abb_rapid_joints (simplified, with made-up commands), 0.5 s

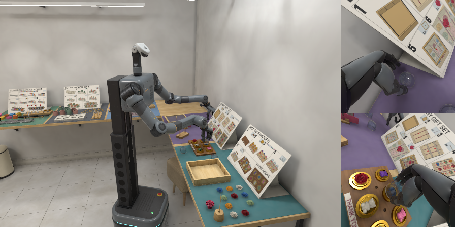R joints 37 12 -54 79 38 -54 -3, 555 105 71, 0 -1 -100, 50 87 -1, 43, tips 17 17 123, 26 78 124, 6 76 125, -14 43 56. L joints 17 38 13 64 52 -60 -35, 575 555 72, 0 -1 -100, -99 16 0, 63, tips 17 -7 123, 27 -87 125, 6 -87 125, -13 -40 66. Torso joints 786. Base. Camera 652 -1449 871, -23 91 -35, 97 24 -1
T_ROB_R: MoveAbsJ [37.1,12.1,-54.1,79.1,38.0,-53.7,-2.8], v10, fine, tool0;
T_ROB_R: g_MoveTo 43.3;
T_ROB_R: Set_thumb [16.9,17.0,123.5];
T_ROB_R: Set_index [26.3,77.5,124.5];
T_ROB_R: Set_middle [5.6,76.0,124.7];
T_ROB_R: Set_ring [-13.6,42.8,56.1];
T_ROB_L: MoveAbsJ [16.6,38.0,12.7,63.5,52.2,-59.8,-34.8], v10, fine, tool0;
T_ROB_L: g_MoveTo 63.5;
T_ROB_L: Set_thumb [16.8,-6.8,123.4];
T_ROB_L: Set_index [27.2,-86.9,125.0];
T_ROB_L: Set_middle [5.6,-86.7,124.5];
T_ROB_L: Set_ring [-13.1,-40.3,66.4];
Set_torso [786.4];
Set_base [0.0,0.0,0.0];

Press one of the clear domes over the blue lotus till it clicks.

T_ROB_R: MoveAbsJ [37.3,11.8,-54.2,77.6,38.5,-52.7,-3.6], v20, fine, tool0;
T_ROB_R: g_MoveTo 28.1;
T_ROB_R: Set_thumb [18.9,41.0,118.5];
T_ROB_R: Set_index [25.3,64.6,122.5];
T_ROB_R: Set_middle [5.6,65.0,121.8];
T_ROB_R: Set_ring [-13.4,42.4,56.4];
T_ROB_L: MoveAbsJ [16.7,38.0,12.7,63.5,52.2,-59.8,-34.8], v10, fine, tool0;
T_ROB_L: g_MoveTo 63.6;
T_ROB_L: Set_thumb [16.9,-6.6,123.4];
T_ROB_L: Set_index [27.1,-87.1,125.0];
T_ROB_L: Set_middle [5.6,-86.9,124.6];
T_ROB_L: Set_ring [-13.2,-40.3,66.5];
